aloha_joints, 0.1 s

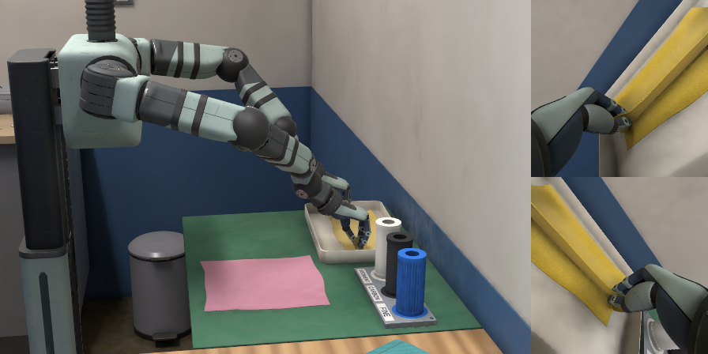R joints 78 17 64 69 25 38 -47, 634 -93 30, 18 0 -98, 98 0 18, 0, tips 12 34 104, 18 43 106, 4 41 107, -10 40 103. L joints 87 12 43 71 22 32 -29, 636 115 30, 18 0 -98, -98 -1 -18, 0, tips 13 -33 105, 19 -42 106, 4 -40 106, -11 -40 103. Torso joints 808. Base. Camera 204 -1892 780, 11 95 -30, 99 -12 -1
[1.522, 0.213, 0.756, 1.232, 0.392, 0.552, -0.501, 0.00, 0.013, -0.033, 0.105, 0.019, -0.042, 0.106, 0.004, -0.040, 0.106, -0.011, -0.040, 0.103, 1.357, 0.300, 1.110, 1.210, 0.440, 0.660, -0.824, 0.00, 0.012, 0.034, 0.104, 0.018, 0.043, 0.106, 0.004, 0.041, 0.107, -0.010, 0.040, 0.103, 0.808, 0.000, 0.000, 0.000]

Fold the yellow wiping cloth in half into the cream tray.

[1.522, 0.213, 0.756, 1.232, 0.392, 0.551, -0.501, 0.63, 0.012, 0.000, 0.105, 0.020, -0.075, 0.106, 0.003, -0.075, 0.106, -0.013, -0.077, 0.104, 1.358, 0.304, 1.108, 1.216, 0.439, 0.661, -0.823, 0.65, 0.012, 0.000, 0.104, 0.018, 0.078, 0.106, 0.003, 0.075, 0.107, -0.011, 0.078, 0.103, 0.808, 0.000, 0.000, 0.000]
